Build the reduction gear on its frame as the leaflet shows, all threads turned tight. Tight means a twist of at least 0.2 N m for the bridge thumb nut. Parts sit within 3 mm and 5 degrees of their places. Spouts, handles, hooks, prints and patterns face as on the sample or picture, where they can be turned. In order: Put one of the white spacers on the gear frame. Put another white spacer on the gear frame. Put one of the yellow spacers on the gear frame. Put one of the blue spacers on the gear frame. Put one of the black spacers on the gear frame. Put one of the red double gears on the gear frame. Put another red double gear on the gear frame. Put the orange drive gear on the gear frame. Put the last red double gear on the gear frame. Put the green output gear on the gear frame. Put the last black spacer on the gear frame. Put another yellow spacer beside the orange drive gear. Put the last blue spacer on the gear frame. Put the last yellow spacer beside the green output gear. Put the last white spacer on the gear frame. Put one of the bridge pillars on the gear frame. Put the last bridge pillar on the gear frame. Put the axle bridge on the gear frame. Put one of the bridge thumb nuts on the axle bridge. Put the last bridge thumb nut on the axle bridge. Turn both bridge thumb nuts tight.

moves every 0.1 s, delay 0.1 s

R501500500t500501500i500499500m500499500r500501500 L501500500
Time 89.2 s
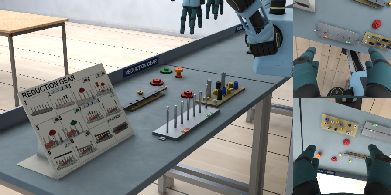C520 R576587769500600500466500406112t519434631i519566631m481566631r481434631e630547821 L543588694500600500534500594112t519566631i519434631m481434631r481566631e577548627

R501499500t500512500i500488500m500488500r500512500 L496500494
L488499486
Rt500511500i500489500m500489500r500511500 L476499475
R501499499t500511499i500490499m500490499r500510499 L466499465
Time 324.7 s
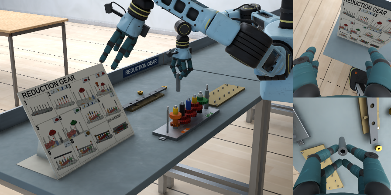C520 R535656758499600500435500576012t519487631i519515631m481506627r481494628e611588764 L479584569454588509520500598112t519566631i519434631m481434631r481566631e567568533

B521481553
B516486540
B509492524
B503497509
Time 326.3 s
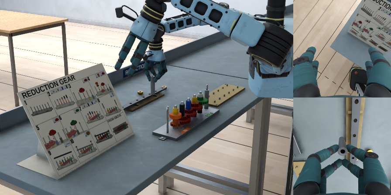C520 R509655744499600500417499556012t519487631i519515631m481506627r481494628e581588769 L487584555453588501502500600112t519566631i519434631m481434631r481566631e580568535

R507486449500479500500e486491489
R507486448500479501500e483490486
R506486448499479501500e483490485
R506486448499479500500
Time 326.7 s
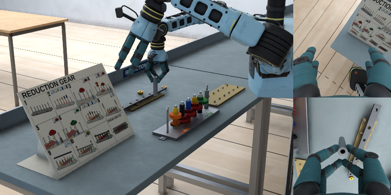C520 R511650727499600501406499534012t519487631i519515631m481506627r481494628e577585766 L487584554453588501502500600112t519566631i519434631m481434631r481566631e580568535

R506486448499479500500
R506486449500479500500
R506486449500479500500
R506487448499479500500e479491474
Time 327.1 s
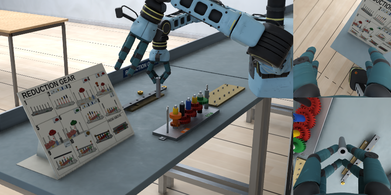C520 R513645708498600500400498508012t519487631i519515631m481506627r481494628e570582759 L487584554453588501502500600112t519566631i519434631m481434631r481566631e580568535

R506487447499479500500
R506486447499478501500
R506486447499478501500
R507486448499479500500
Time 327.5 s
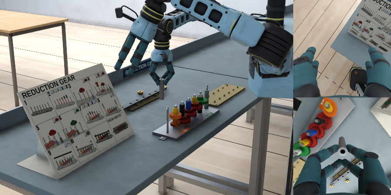C520 R514640689498600500402498482012t519487630i519515631m481506627r481494628e562579749 L487584554453588501502500600112t519566631i519434631m481434631r481566631e580568535

R507486448499479500500
R506486449499480500500e485493462
R506487451499480501500
R505489459499483501500
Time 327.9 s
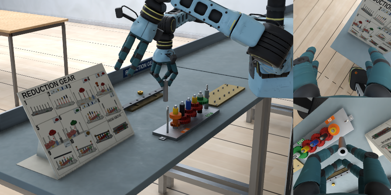C520 R516636670499600499410498457012t519487630i519515631m481506627r481494628e556577737 L487584554453588501502500600112t519566631i519434631m481434631r481566631e580568535

R505492468499487501500
R504495482
R502497493500497500500
R501499500
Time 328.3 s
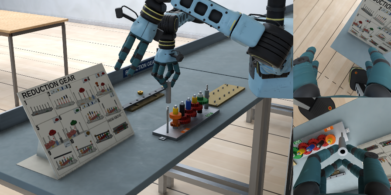C520 R518633657498600499418498442012t519487630i519515631m481506627r481494628e553576727 L487584554453588501502500600112t519566631i519434631m481434631r481566631e580568535

hold
hold
R500500502499500500500
R499502502
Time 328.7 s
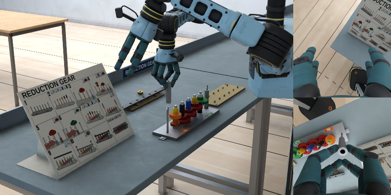C520 R518633657498600499419498442012t519487630i519515631m481506627r481494628e553576726 L487584554453588501502500600112t519566631i519434631m481434631r481566631e580568535

R499505502
R500508502
R501510501
R501511501
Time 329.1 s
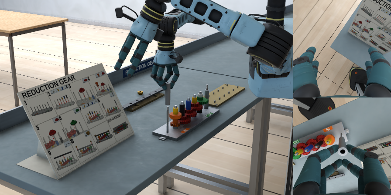C520 R517635657498600498419498442012t519487630i519515631m481506627r481494628e553577727 L487584554453588501502500600112t519566631i519434631m481434631r481566631e580568535

R501512501
R501516501
R501524501
R502532501e497512499
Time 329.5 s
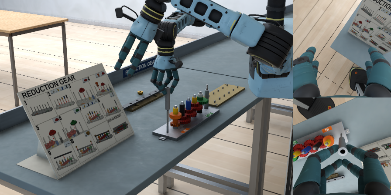C520 R517640657498600498419498442012t519487630i519515631m481506627r481494628e552579727 L487584554453588501502500600112t519566631i519434631m481434631r481566631e580568535

R502538501e497514499
R502540501
R501539501
R501536501
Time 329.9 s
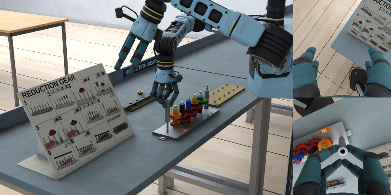C520 R517654657499600498419498442012t519487630i519515631m481506627r481494628e551584726 L487584554453588501502500600112t519566631i519434631m481434631r481566631e580568535

R501528500499500501500
R501519500
R501510500
hold
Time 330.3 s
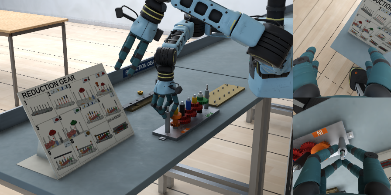C520 R517663657498600498419497442012t519487631i519514631m481506627r481494628e550590726 L487584554453588501502500600112t519566631i519434631m481434631r481566631e580568535

hold
R501500501t500511496i500482492m500491496r500509496
R501499501t500504499i500494498m500497499r500503499
Rt500499500i500501500m500501500r500499500
Rt500497500i500503500m500503500r500497500
Rt500495500i500505500m500505500r500495500
R501498501t500489500i500510500m500513502r500487502
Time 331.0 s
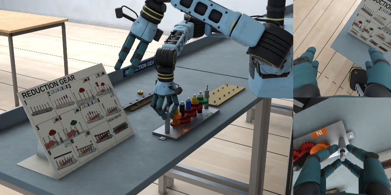C520 R517663657498600497419497442016t519485631i519516631m481507628r481493628e550590726 L487585554453588501502500600112t519566631i519434631m481434631r481566631e580568535

R501488501t500491500i500508500m500514503r500486503
R501475501t500495500m500512502r500488502e501486499
R502462501500501500500m500508501r500492501
R502455502500502500500
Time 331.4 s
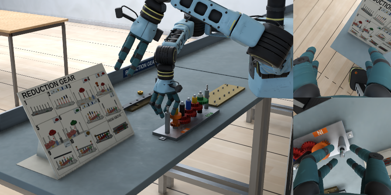C520 R517660657498600497419497442034t519475631i519525631m481520630r481480630e550588726 L487584554453588501502500600112t519566631i519434631m481434631r481566631e580568535

R499460510500505500500m500503501
R496470520500509500500
R494483533501513499500
R492490542501515499500
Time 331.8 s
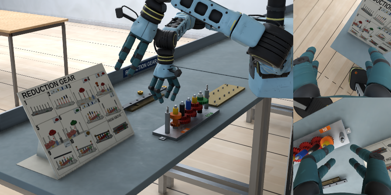C520 R516646660498600497416497446034t519475631i519525631m481525631r481476631e552582729 L487584554453588501502500600112t519566631i519434631m481434631r481566631e580568535

R490495549501517499500e513496530
R490498553500519500500e514498531
R489500557500520500500e517499533
R488500561501521500500e518501532
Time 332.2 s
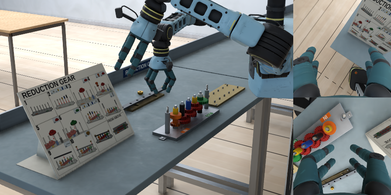C520 R512644676498600498407498464034t519475631i519525631m481525631r481476631e556581740 L487585554453588501502500600112t519566631i519434631m481434631r481566631e580568535

R487500563501522499500e519501530
R487500564501523499500
R487500564501523500500
R488501564501522500500
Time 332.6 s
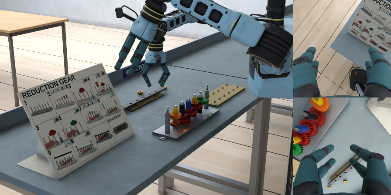C520 R507644698499600499400498491034t519475631i519525631m481525631r481476631e563581752 L487584554453588501502500600112t519566631i519434631m481434631r481566631e580568535

R488500564501522500500
R487500564500522500500e513503515
R487500562500522500500e510502511
R488501558501520500500e507501507
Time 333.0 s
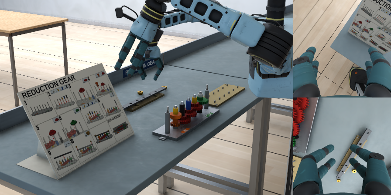C520 R503644720499600499402499518034t519475631i519525631m481525631r481476631e569583759 L487584554453588501502500600112t519566631i519434631m481434631r481566631e580568535

R490504550501518500500
R492507541501515500500
R494514533501513500500
R495520527501512500500
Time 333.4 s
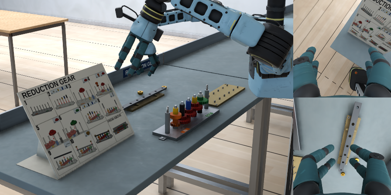C520 R498645739499600500409500540034t519475631i519525631m481525631r481476631e572584762 L487584554453588501502500600112t519566631i519434631m481434631r481566631e580568535

R497526520500512500500
R498528513500512500500
R500521506
R501510502
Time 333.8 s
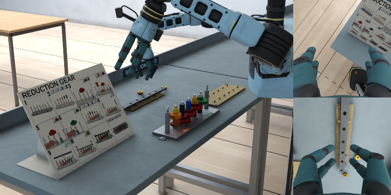C520 R496654747500600500416500554034t519475631i519525631m481525631r481476631e571588762 L487584554453588501502500600112t519566631i519434631m481434631r481566631e580568535

hold
hold
hold
R500510500
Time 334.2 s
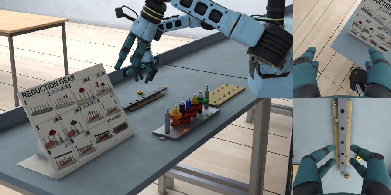C520 R496657747500600500417500556034t519475631i519525631m481525631r481476631e571589762 L487584554453588501502500600112t519566631i519434631m481434631r481566631e580568535

R499521500
R499530500
R500533500
R501535500500501501500e494513495
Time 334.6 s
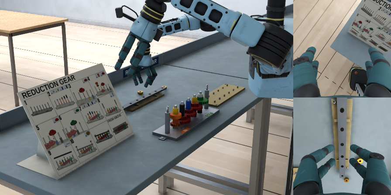C520 R496662747500600500417500556034t519475631i519525631m481525631r481476631e570592761 L487584554453588501502500600112t519566631i519434631m481434631r481566631e580568535

R501534500e493511494
R501528500e496510495
R502521500
R501511500
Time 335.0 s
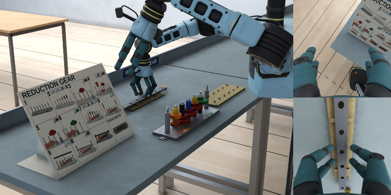C520 R496675747500600500418500557034t519475631i519525631m481525631r481476631e568596760 L487584554453588501502500600112t519566631i519434631m481434631r481566631e580568535

hold
R501500500
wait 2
R501500501t500505500i500494500m500495500r500504501
R502501501
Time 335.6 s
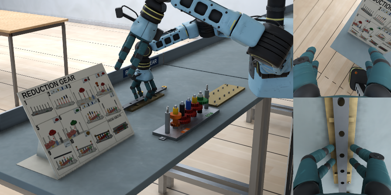C520 R496678747500600500418500557034t519475631i519525631m481525631r481476631e568598759 L487584554453588501502500600112t519566631i519434631m481434631r481566631e580568535

Rt500505500i500494500m500494500r500504500
Rt500505500i500495500m500494500r500505500
Rt500503499i500494498m500494498r500506498
Rt500509497i500486495m500486495r500514495
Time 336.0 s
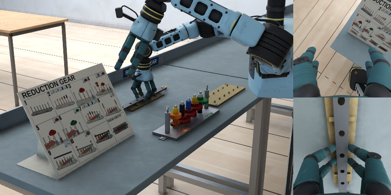C520 R496678747499600500418500557023t519480631i519520632m481520632r481480631e568598760 L487584554453588501502500600112t519566631i519434631m481434631r481566631e580568535

Rt500514494i500478490m500479490r500521491
Rm500479491r500521491
R501499500
R501497500
R501489500
R502479498
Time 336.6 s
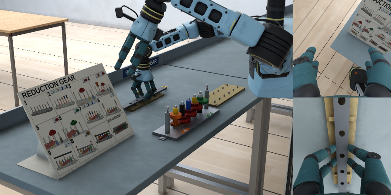C520 R496678747500600500418500557020t519482630i519518631m481518631r481482631e568598760 L487584554453588501502500600112t519566631i519434631m481434631r481566631e580568535

R506473494
R511472488
R516473480
R521476474
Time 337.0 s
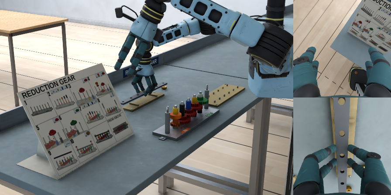C520 R497670745499600500418499557020t519482630i519518631m481518631r481482631e570594762 L487584554453588501502500600112t519566631i519434631m481434631r481566631e580568535

R525479468
R528481465e509487506
R531481460e507486504
R534480456
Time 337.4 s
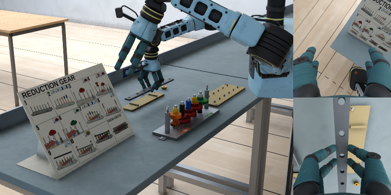C520 R505663735499600500418499557020t519482630i519518631m481518631r481482631e574590765 L487584554453588501502500600112t519566631i519434631m481434631r481566631e580568535

R536480453500499499500
R537479453
R537479453
R537479453499500499500
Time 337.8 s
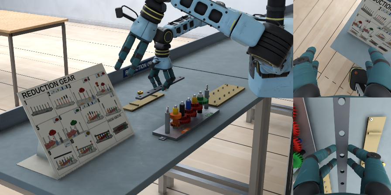C520 R517656719499600501417499556020t519482630i519518631m481518631r481482631e576586766 L487584554453588501502500600112t519566631i519434631m481434631r481566631e580568535

R536479453e493486491
R535480454
R532483459
R529486464
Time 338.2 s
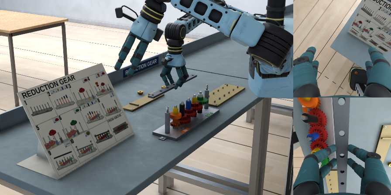C520 R529648702499600500417499556020t519482630i519518631m481518631r481482631e575581763 L487584554453588501502500600112t519566631i519434631m481434631r481566631e580568535

R526492467
R525499469
R520508475
R513515484
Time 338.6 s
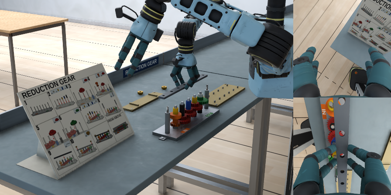C520 R539645690499600500417499556020t519482630i519518631m481518631r481482631e570578759 L487584554453588501502500600112t519566631i519434631m481434631r481566631e580568535

R507513493
hold
hold
hold
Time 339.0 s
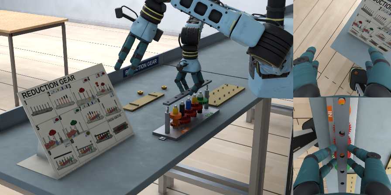C520 R542649685500600500417500556020t519482630i519518631m481518631r481482631e568579756 L487585554453588501502500600112t519566631i519434631m481434631r481566631e580568535

hold
R500501501
R500503501500500501500
R500505501
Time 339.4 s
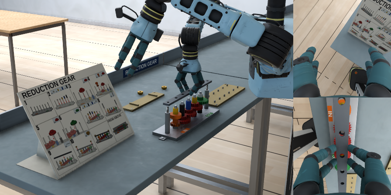C520 R542650686500600500417500556020t519482630i519518631m481518631r481482631e568580756 L487584554453588501502500600112t519566631i519434631m481434631r481566631e580568535

R501505501
R501506501e499499499
R501506501
R501504501
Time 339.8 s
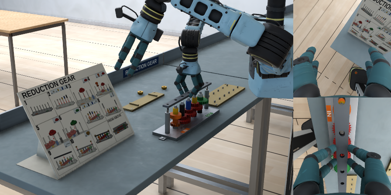C520 R542652686499600500417499556020t519482630i519518631m481518631r481482631e567580756 L487584554453588501502500600112t519566631i519434631m481434631r481566631e580568535

hold
hold
hold
R502506501
R502512501500500499500
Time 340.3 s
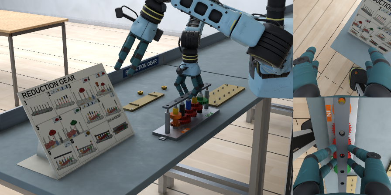C520 R542653686499600500417499556020t519482630i519518631m481518631r481482631e567580756 L487584554453588501502500600112t519566631i519434631m481434631r481566631e580568535

R502514501
R501511501
hold
hold
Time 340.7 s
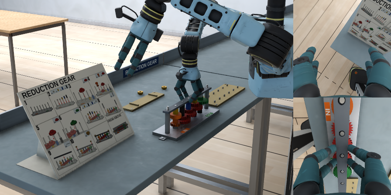C520 R542658686500600500417500556020t519482630i519518631m481518631r481482631e566582756 L487585554453588501502500600112t519566631i519434631m481434631r481566631e580568535

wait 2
Rt500509497i500484494m500485494r500516494
Rt500503499i500494498m500495498r500505498
Rt500499500i500501500m500501500r500499500
Rt500497500i500503500m500503500r500497500
Rt500496500i500504500m500504500r500496500
R501498501
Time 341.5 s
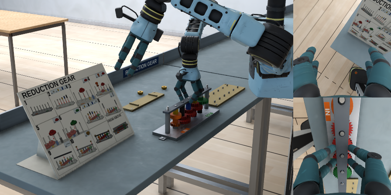C520 R542658686500600500417500556024t519480630i519520631m481520631r481480631e566582756 L487584554453588501502500600112t519566631i519434631m481434631r481566631e580568535

R501489501i500503500m500503500
R501479502500499500500t500499500r500498500
R497474509500495500500t500499500i500502500m500502500
R492475518501492499500
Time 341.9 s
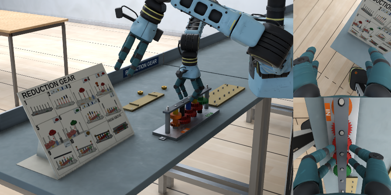C520 R542655686500600500417500556031t519477630i519523631m481524631r481476631e567581756 L487584554453588501502500600112t519566631i519434631m481434631r481566631e580568535

R484481532501488499500
R477488544502485499500t500499500
R473495552502483499500e520503518
R471498555503483499500
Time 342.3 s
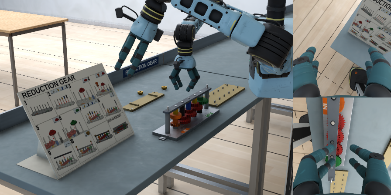C520 R537647695501600501411500545033t519476630i519525631m481525631r481476631e572580761 L487584554453588501502500600112t519566631i519434631m481434631r481566631e580568535

R471500556503483500500
R471500556503483500500
R471501556503482500500
R471500556503482500500
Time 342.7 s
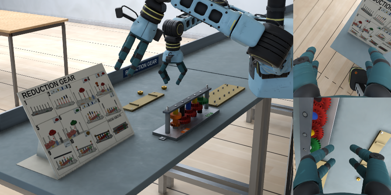C520 R526647715501600504403500525033t519475630i519525631m481525631r481476631e579582767 L487584554453588501502500600112t519566631i519434631m481434631r481566631e580568535

R470500556504482500500e504501503
R470500556504482501500
R470500555504482501500
R470501555503482501500
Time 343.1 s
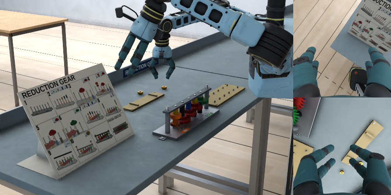C520 R515647735501600507400500503033t519475630i519525631m481525631r481476631e581584769 L487584554453588501502500600112t519566631i519434631m481434631r481566631e580568535

R470501556503482501500
R470500556504482501500
R470501555504482502500
R470502553504482502500e483503488
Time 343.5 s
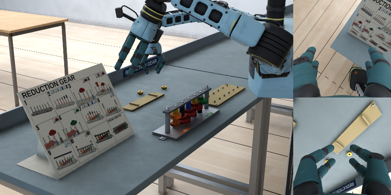C520 R504647754499600510402500481033t519475630i519525631m481525631r481476631e579586768 L487584554453588501502500600112t519566631i519434631m481434631r481566631e580568535

R474507547503484502500
R478512539503486502500
R484521529503488502500
R488527521503489502500
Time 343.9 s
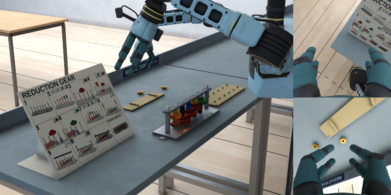C520 R494650772495599512408500462033t519475630i519525631m481525631r481476631e573588764 L487584554453588501502500600112t519566631i519434631m481434631r481566631e580568535

R491533515503489502500
R493536509502489502500
R496536505502489501500
R498532502502490501500
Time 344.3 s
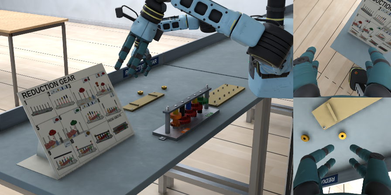C520 R490660778492599513414500449033t519475630i519525631m481525631r481476631e570594761 L487584554453588501502500600112t519566631i519434631m481434631r481566631e580568535

R500521500501493501500
R501510500
hold
hold
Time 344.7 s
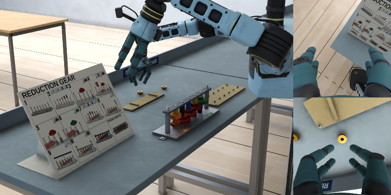C520 R489669779490599514419500441033t519475630i519525631m481525631r481476631e569598761 L487584554453588501502500600112t519566631i519434631m481434631r481566631e580568535

hold
R501508499
R501517499501501500500
R501523499
